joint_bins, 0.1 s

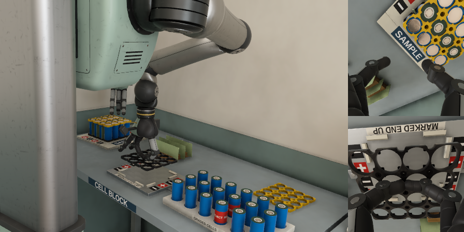R joints 81 -1 -114 104 -69 -14 116, 340 46 68, 0 -1 -100, 21 98 -1, 0, tips 0 -9 129, 23 104 128, 0 4 130, -23 103 129. L joints 101 48 -123 92 -65 6 -9, 547 347 156, 0 0 -100, 78 62 0, 47, tips 0 34 145, 23 -100 132, 0 -32 147, -23 -100 132. Torso joints 885. Base. Camera -562 -641 511, 81 52 -25, 55 -83 5

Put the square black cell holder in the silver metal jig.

124 127 126 124 131 126 125 0 128 128 128 128 128 128 128 128 128 128 128 128 128 128 128 128 128 128 128 96 128 128 128 128 128 128 128 128 128 128 128 128 128 128 128 128
